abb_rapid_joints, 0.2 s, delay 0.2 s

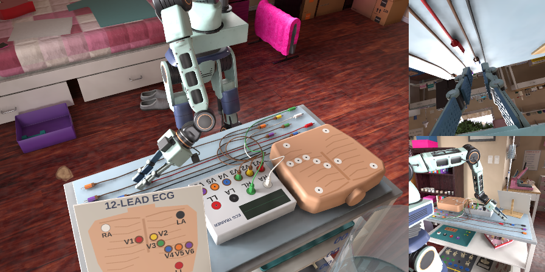R joints 43 71 24 87 71 -62 143, 502 -451 65, 0 -79 -61, 100 0 0, 21. Torso joints 418. Base. Camera 1157 -542 860, -65 31 -69, 43 90 0
MoveAbsJ [43.2,71.1,24.2,87.2,70.9,-62.4,143.2], vmax, fine, tool0;
g_MoveTo 21.0;
Set_torso [417.5];
Set_base [0.0,0.0,0.0];

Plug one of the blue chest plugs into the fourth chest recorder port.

MoveAbsJ [44.0,72.2,23.7,85.0,70.4,-61.2,142.1], vmax, fine, tool0;
Set_base [-0.1,0.0,0.0];
